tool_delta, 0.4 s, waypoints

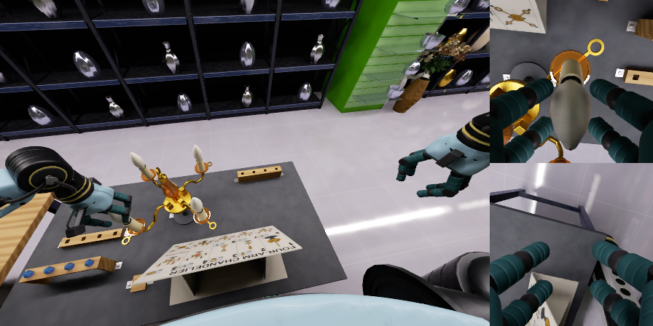R 423 340 224, 0 100 0, 44 0 -90, 33, tips 18 -25 131, 19 24 131, -19 24 131, -19 -24 131. L -362 455 186, 1 100 2, -96 2 -27, 28, tips 18 22 131, 19 -22 131, -19 -22 131, -19 22 131. Base. Head -10 50. Camera 740, 0 77 64, 100 0 0

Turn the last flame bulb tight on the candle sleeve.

R500500500500500500501t500500500i500501500m500500500r500500500 L500500500500500500487t500493500i500506500m500509500r500493500 B500500500
